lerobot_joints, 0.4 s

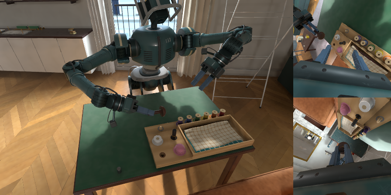R joints 84 56 -84 86 -36 52 64, 552 -157 205, 21 89 -41, -71 -15 -69, 14. L joints 111 44 -98 96 128 -63 62, 487 81 259, 7 -63 -77, -25 74 -62, 64. Torso joints 287. Base. Camera 1037 -274 666, -78 16 -61, 23 97 -3
{"right_j1.pos": 84.1, "right_j2.pos": 56.0, "right_j3.pos": -83.5, "right_j4.pos": 86.2, "right_j5.pos": -35.8, "right_j6.pos": 52.2, "right_j7.pos": 63.6, "right_grip.pos": 13, "left_j1.pos": 111.1, "left_j2.pos": 44.4, "left_j3.pos": -97.5, "left_j4.pos": 95.7, "left_j5.pos": 128.2, "left_j6.pos": -63.2, "left_j7.pos": 62.5, "left_grip.pos": 59, "t1.pos": 286.7, "forward.pos": 0.0, "left.pos": 0.0, "turn_left.pos": 0.0}

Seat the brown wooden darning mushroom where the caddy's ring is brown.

{"right_j1.pos": 77.3, "right_j2.pos": 57.3, "right_j3.pos": -79.9, "right_j4.pos": 90.5, "right_j5.pos": -24.1, "right_j6.pos": 43.8, "right_j7.pos": 61.9, "right_grip.pos": 9, "left_j1.pos": 112.6, "left_j2.pos": 37.9, "left_j3.pos": -99.6, "left_j4.pos": 93.6, "left_j5.pos": 125.4, "left_j6.pos": -54.0, "left_j7.pos": 81.4, "left_grip.pos": 59, "t1.pos": 287.9, "forward.pos": 0.0, "left.pos": -0.1, "turn_left.pos": 0.0}
